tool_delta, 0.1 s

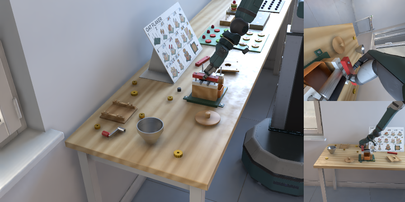R 197 721 1296, -48 85 22, -43 -1 -90, 7, tips 16 33 124, 16 65 125, 6 45 63. Base. Camera 849, -3 54 84, 100 5 0

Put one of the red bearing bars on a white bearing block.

R503500504499499500493t500510497i501489497m500500500 B500500500
